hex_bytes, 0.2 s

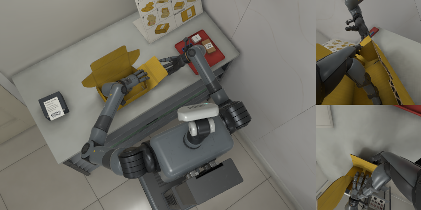R 75 1471 753, -97 2 -25, 2 100 2, 96, tips 17 -13 122, 29 106 123, 6 107 125, -18 107 121. L -67 1550 661, 18 96 24, -76 29 -58, 96, tips 16 37 106, 32 -129 107, 6 -130 109, -20 -128 106. Base. Camera 1572, 3 94 33, 100 -4 0

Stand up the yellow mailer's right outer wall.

84E8168E17706F57D70008008008008008008008008008008008008007F48237E38328047FB0007FF7B383480083781E80081E811800800800800800800
